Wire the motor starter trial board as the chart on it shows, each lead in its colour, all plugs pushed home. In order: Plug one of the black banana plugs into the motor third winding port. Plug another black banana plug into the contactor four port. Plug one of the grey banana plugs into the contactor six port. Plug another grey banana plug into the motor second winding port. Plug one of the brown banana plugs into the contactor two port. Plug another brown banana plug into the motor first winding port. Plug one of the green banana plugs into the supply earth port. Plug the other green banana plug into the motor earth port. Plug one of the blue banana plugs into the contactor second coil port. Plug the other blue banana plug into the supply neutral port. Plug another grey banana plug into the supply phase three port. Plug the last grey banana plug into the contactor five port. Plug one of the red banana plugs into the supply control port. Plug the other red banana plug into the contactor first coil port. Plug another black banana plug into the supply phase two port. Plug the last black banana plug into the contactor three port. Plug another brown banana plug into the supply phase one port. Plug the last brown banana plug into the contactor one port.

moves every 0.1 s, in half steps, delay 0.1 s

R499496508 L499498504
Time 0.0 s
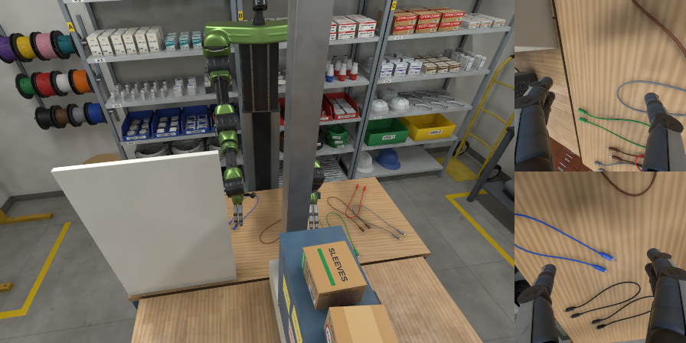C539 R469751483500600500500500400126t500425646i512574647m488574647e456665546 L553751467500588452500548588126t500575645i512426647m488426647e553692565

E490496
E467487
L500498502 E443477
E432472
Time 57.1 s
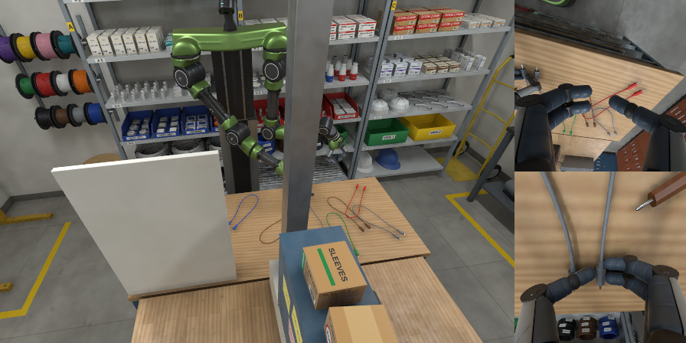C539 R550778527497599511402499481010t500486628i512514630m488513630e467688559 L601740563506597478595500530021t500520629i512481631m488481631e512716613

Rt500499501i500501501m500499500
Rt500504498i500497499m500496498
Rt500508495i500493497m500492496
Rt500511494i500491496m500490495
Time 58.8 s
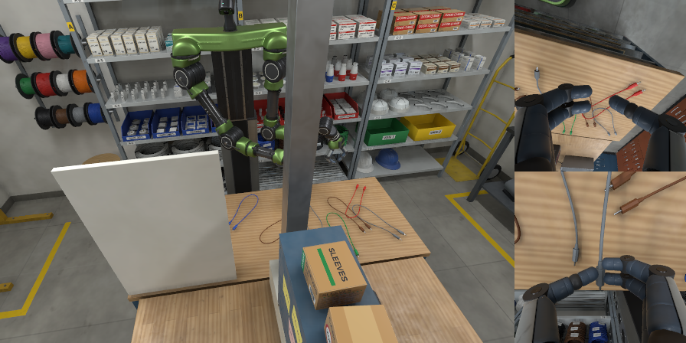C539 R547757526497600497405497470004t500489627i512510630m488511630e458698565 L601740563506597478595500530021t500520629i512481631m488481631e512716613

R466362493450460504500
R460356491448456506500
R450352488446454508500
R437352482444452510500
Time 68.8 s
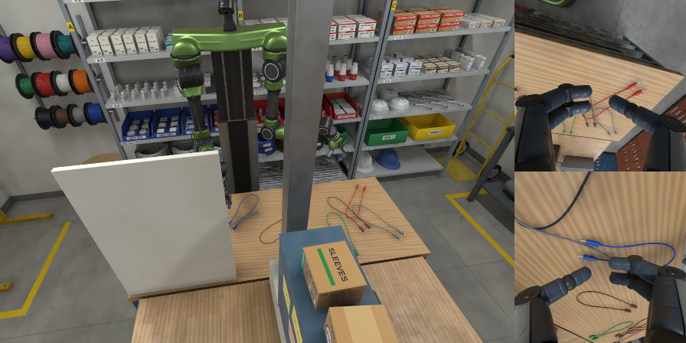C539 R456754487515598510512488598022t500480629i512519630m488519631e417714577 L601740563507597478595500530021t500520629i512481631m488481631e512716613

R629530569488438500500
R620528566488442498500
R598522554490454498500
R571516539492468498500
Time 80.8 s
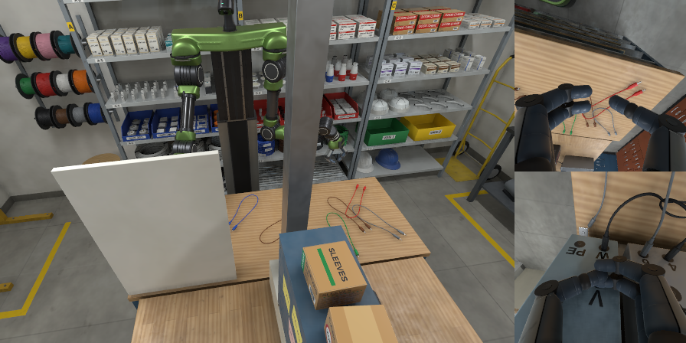C539 R376732421497593464593515533000t500501624i512502627m488498627e403693532 L601740563507597478595500530021t500520629i512481631m488481631e512716613

R500498502t500499502i500498501m500502502
Rt500497502i500501501m500504502
Rt500494503i500502502m500506503
Ri500502501
hold
Rt500495502
Rm500506502
hold
Rt500495502
Rt500495501
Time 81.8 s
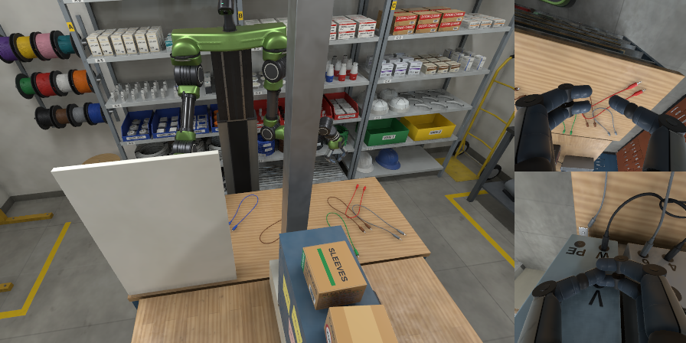C539 R376732421497593464593515533000t500498626i512504630m488500629e403693532 L601740563507597478595500530021t500520629i512481631m488481631e512716613

Rt500498501
Rt500498500i500502500m500502500
R500498504t500493501i500508501m500507500
R500498506t500487501i500513500m500512500
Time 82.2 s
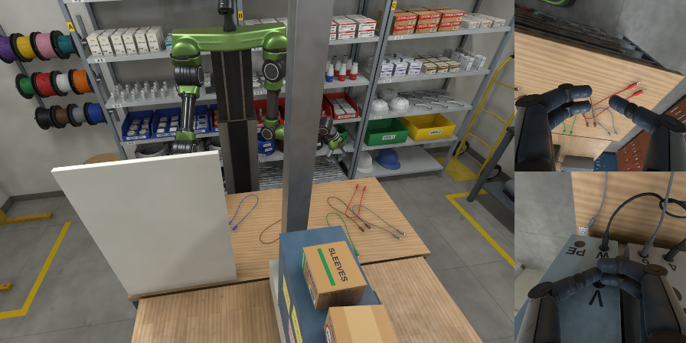C539 R376732420497593464593515533000t500493627i512505630m488506631e403693532 L601740563507597478595500530021t500520629i512481631m488481631e512716613

Rt500487501i500513500m500512500
R498496506t500492501
R498496506
R498496510
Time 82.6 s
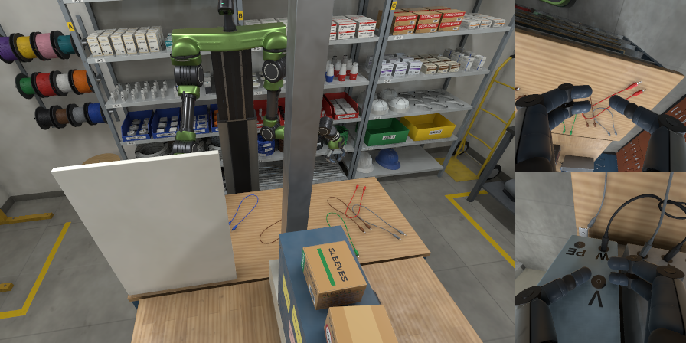C539 R376732421497593464593515533021t500480629i512518630m488518631e403693532 L601740563507597478595500530021t500520629i512481631m488481631e512716613

R499496514
R497494526
R495494538t500501500i500499500m500499499
R492490556
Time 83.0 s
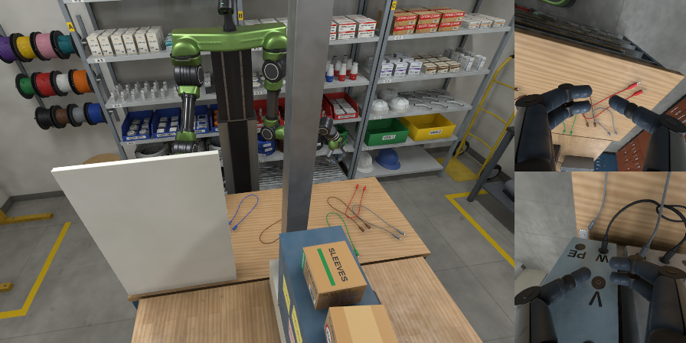C539 R376731424497593464593515533023t500479629i512519631m488519631e403695534 L601740563507597478595500530021t500520629i512481631m488481631e512716613

R491486570m500499500
R487488585502500500500
R487492593504502500500
R483512589510506498500
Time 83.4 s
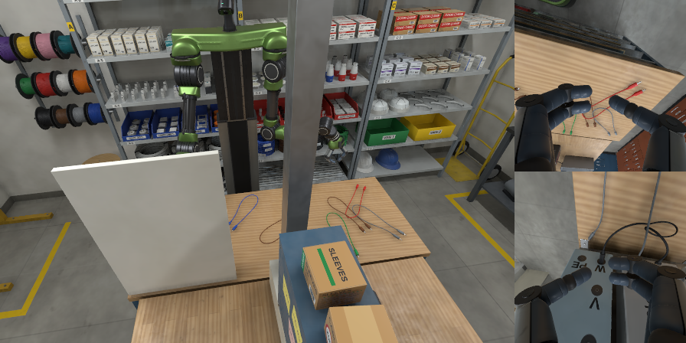C539 R374730435497593464593515533021t500480629i512519630m488518631e403701543 L601740563507597478595500530021t500520629i512481631m488481631e512716613

R479542577520510495500
R476578557528514491500
R475606541536518491500
R475618529538520491500
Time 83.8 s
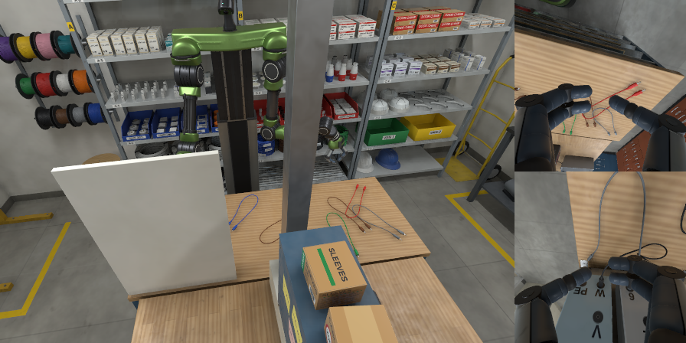C539 R371738448499597475595509529021t500480629i512519630m488518631e403705550 L601740563507597478595500530021t500520629i512481631m488481631e512716613

R475614525538520493500
R479596521532518495500
R487572517524514497500
R492544512514508499500
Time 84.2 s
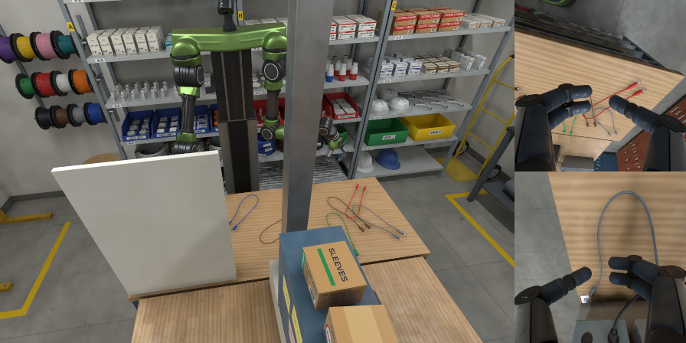C539 R367757452501600496598499518021t500480629i512519630m488518631e400701543 L601740562507597478595500530021t500520629i512481631m488481631e512716613

hold
R498506504502502500500
hold
R500498502
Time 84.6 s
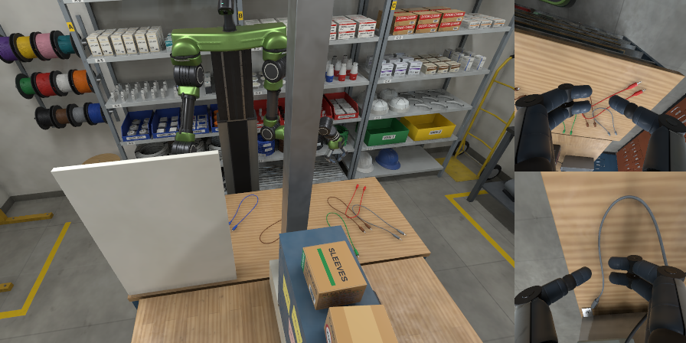C539 R366761453502600500599498516021t500480629i512519630m488518631e400699541 L601740563507597478595500530021t500520629i512481631m488481631e512716613

R500498502
hold
hold
R502498500
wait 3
R500500502
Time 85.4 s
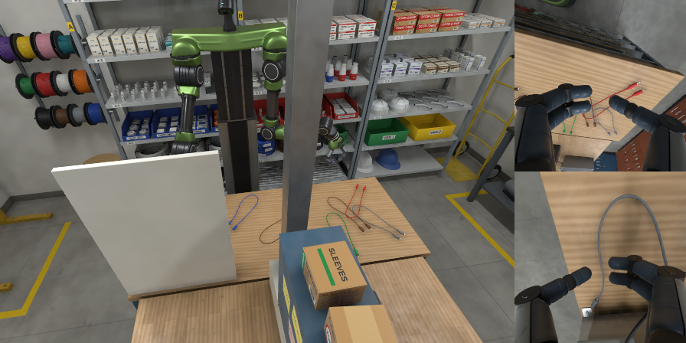C539 R367761453502600500599498515021t500480629i512519630m488518631e400699540 L601740563507597478595500530021t500520629i512481631m488481631e512716613

R500514502
R500532502
R500554502
R500568502
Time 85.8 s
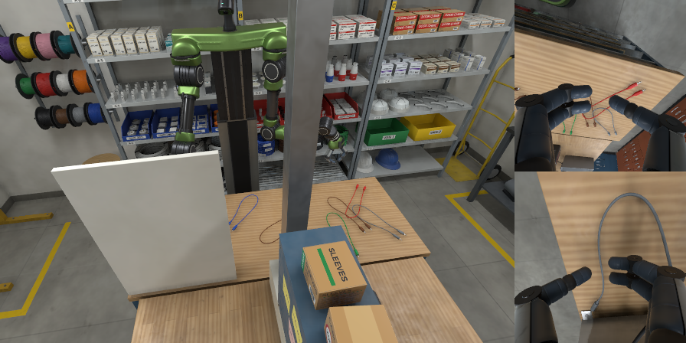C539 R367764453502600500599498515021t500480629i512519630m488518631e399699540 L601740563507597478595500530021t500520629i512481631m488481631e512716613

R500566502
R502558504
R502544504
R500532504
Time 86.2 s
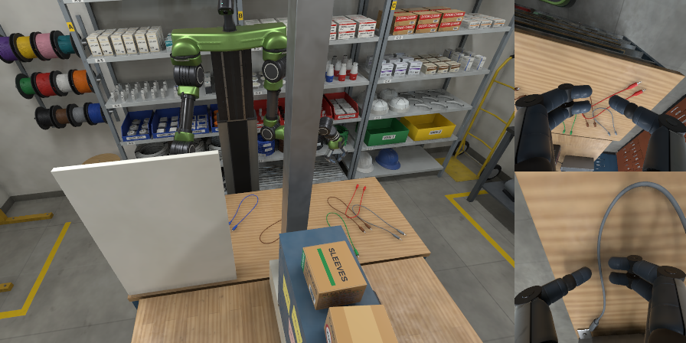C539 R367775453502600500599498515021t500480629i512519630m488518631e399697538 L601740563507597478595500530021t500520629i512481631m488481631e512716613

R500522502
R500514502
Rt500500501
R502508502t500499502
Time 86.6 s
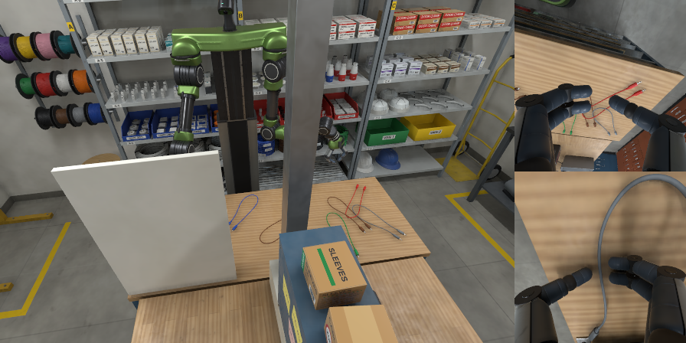C539 R366778453501600500599499515020t500481628i512519630m488518631e399696536 L601740563507597478595500530021t500520629i512481631m488481631e512716613

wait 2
Rt500498503
hold
R502508504t500503502i500495500m500495500
R502510504
Rt500504501i500495500m500495500
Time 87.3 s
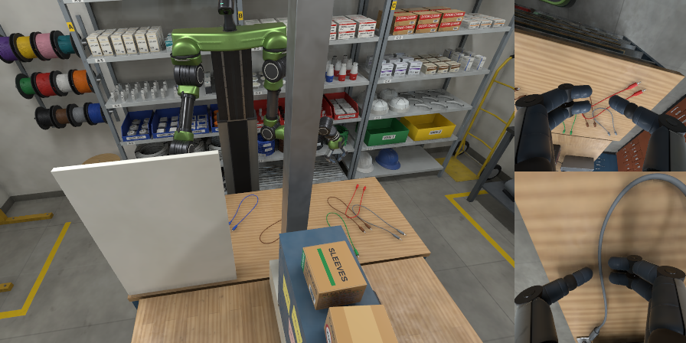C539 R366778452501600500599499515019t500482628i512518630m488518631e399695536 L601740563507597478595500530021t500520629i512481631m488481631e512716613

Rt500504501i500495500m500495500
Ri500495500m500495500
R504510506t500503502i500495500m500495500
R504512506t500503502i500495500m500495500
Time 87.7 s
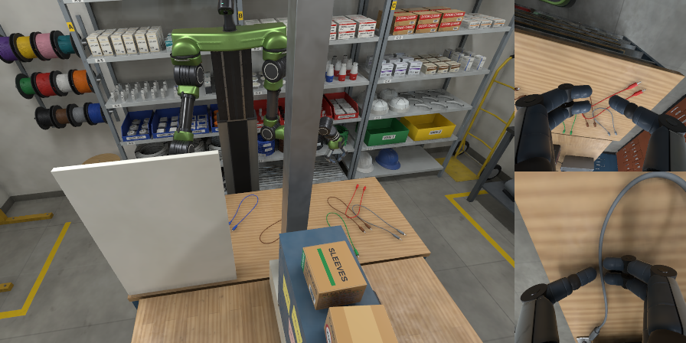C539 R366778452501600500599499515007t500487628i512511630m488511631e399695536 L601740563507597478595500530021t500520629i512481631m488481631e512716613

R502514506t500503502i500495500m500495500
R502516506t500503501i500495500m500495500
Rt500503501i500495500m500495500
R504516506i500495500m500495500
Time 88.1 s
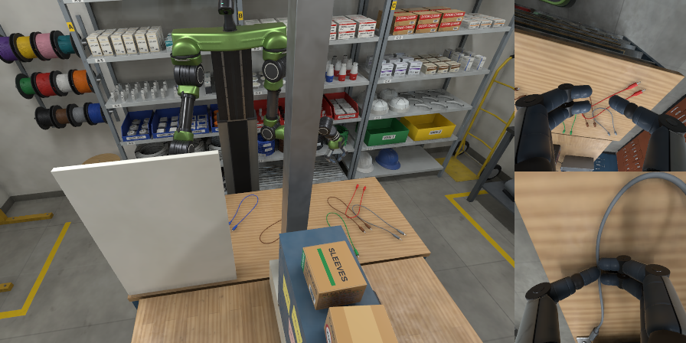C539 R366778452501600500599499516000t500491628i512507630m488507630e399695535 L601740563507597478595500530021t500520629i512481631m488481631e512716613

Rt500498501i500495500m500495500
Rt500500501i500499499m500499499
R502518506t500505497i500496497m500496497
Rt500510495i500493496m500493496
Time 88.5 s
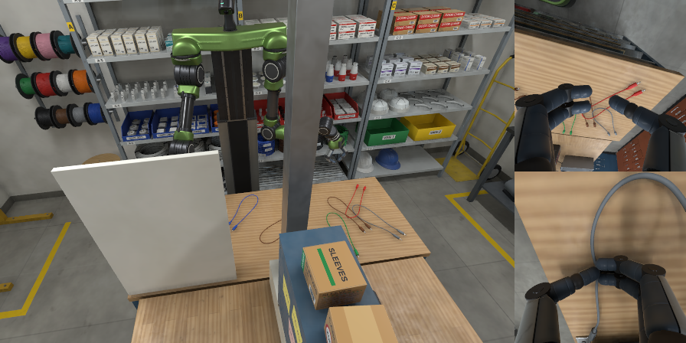C539 R367778452501600500599499515000t500490628i512503630m488503630e399695535 L601740563506597478595500530021t500520629i512481631m488481631e512716613

Rt500511494i500492495m500492495
hold
hold
Ri500493497
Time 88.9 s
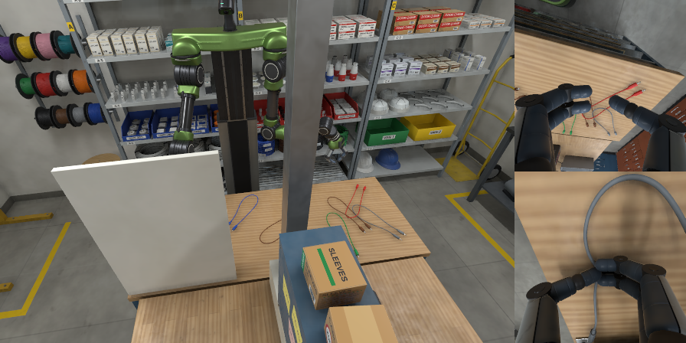C539 R367779452501600500599499515000t500493626i512503628m488502629e399695535 L601740563506597478595500530021t500520629i512481631m488481631e512716613

hold
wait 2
R500510510
R500504512
R499494516
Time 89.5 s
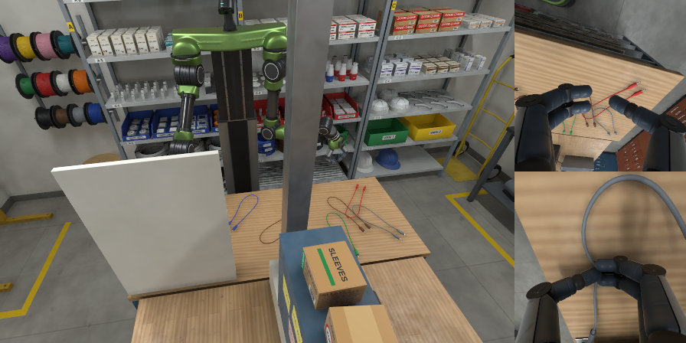C539 R367779452501600500599499515000t500493626i512503628m488502629e399695535 L601740563507597478595500530021t500520629i512481631m488481631e512716613

R497484522
R495478532
R492474544
R490480560
